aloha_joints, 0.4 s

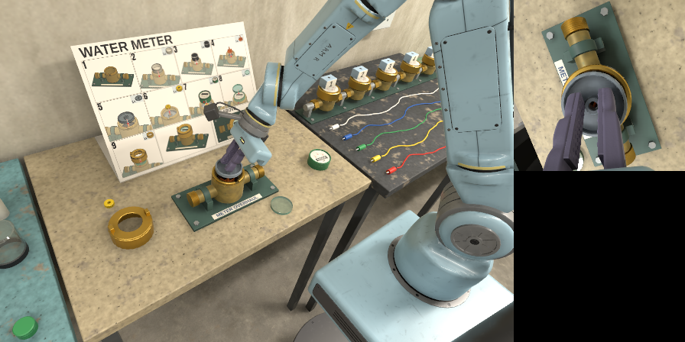R joints -24 26 -2 124 60 34 52, 452 253 106, 9 51 -85, 99 -17 1, 14. Torso joints 531. Camera 27 544 579, 54 -48 -69, -58 -81 11
[-0.417, 0.450, -0.033, 2.173, 1.047, 0.587, 0.904, 0.20, 0.531]

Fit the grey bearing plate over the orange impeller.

[-0.406, 0.472, -0.015, 2.180, 1.098, 0.566, 0.858, 0.15, 0.531]
